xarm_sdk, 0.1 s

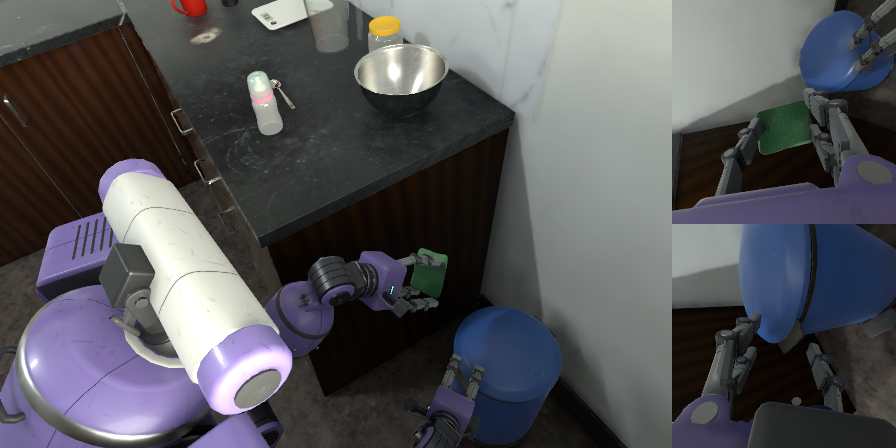R 628 -29 376, 68 50 -54, -52 -21 -83, 76. L 618 101 643, 80 -2 -61, -58 -30 -76, 67. Camera 281 -356 1475, 23 63 -75, 87 -47 -13
right.set_servo_cartesian([627.7, -28.6, 375.7, -123.1, 6.8, -57.9])
right.set_gripper_position(503)
left.set_servo_cartesian([618.3, 100.7, 643.1, -128.7, -14.6, -79.9])
left.set_gripper_position(442)

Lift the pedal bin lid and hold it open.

right.set_servo_cartesian([644.8, -21.6, 378.7, -123.2, 6.7, -57.8])
left.set_servo_cartesian([623.7, 97.2, 640.1, -129.8, -16.0, -80.2])
left.set_gripper_position(438)
